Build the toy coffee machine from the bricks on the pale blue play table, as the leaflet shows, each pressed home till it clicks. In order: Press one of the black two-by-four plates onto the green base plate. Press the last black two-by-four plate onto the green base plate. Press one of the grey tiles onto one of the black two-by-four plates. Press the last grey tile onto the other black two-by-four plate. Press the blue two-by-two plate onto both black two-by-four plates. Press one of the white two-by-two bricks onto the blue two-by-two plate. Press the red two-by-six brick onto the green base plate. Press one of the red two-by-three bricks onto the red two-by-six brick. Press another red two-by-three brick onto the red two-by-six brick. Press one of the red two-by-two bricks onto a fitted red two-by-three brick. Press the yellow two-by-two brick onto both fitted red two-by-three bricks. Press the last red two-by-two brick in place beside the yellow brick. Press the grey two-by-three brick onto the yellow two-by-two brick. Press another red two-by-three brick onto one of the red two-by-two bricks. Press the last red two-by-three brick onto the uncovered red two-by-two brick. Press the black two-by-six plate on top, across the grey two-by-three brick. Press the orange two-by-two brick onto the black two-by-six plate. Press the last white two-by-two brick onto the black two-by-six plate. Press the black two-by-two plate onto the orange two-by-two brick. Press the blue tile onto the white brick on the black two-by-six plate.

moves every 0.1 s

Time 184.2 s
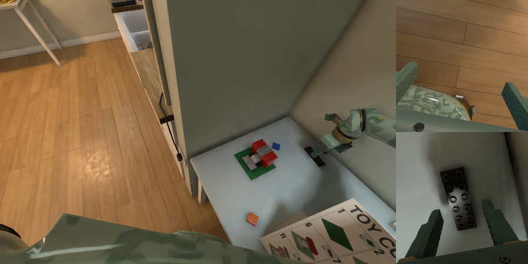C554 R629649330500600499596501530051e618560266 L414714214466593486460500592110e428597193

R499513501
hold
hold
R499500500
hold
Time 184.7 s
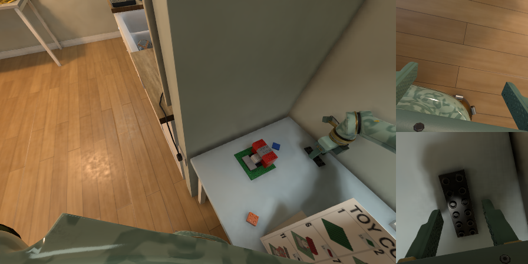C554 R628651330500600500596500530051e616562267 L414715214466593486460500592110e428597193

hold
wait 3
R499503499
R498507498
R498507499
